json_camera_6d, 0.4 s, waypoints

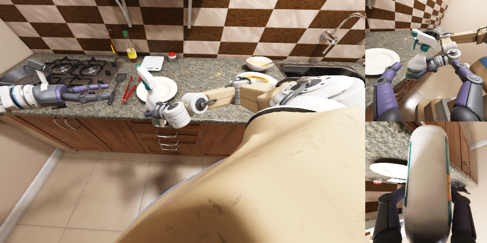R -140 -62 586, -53 -18 83, -76 52 -38, 44, tips 0 -30 146, 0 30 146. L -242 -96 380, 86 -21 46, 50 44 -75, 110, tips 0 63 146, 0 -63 147. Camera 554, 0 -58 -81
{"right": {"position": [-0.140, -0.062, 0.586], "rotation": [0.369, 0.833, 0.412, -0.764, 0.524, -0.376], "gripper": 0.044, "thumb": [0.000, -0.030, 0.146], "index": [0.000, 0.030, 0.146]}, "left": {"position": [-0.242, -0.096, 0.380], "rotation": [0.039, -0.875, -0.483, 0.503, 0.435, -0.747], "gripper": 0.110, "thumb": [0.000, 0.063, 0.146], "index": [0.000, -0.063, 0.147]}}

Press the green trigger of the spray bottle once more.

{"right": {"position": [-0.068, -0.107, 0.620], "rotation": [0.444, 0.776, 0.447, -0.632, 0.625, -0.458], "gripper": 0.029, "thumb": [0.000, -0.004, 0.137], "index": [0.000, -0.010, 0.129]}, "left": {"position": [-0.248, -0.093, 0.377], "rotation": [0.033, -0.881, -0.472, 0.498, 0.424, -0.756], "gripper": 0.110, "thumb": [0.000, 0.064, 0.146], "index": [0.000, -0.063, 0.147]}}
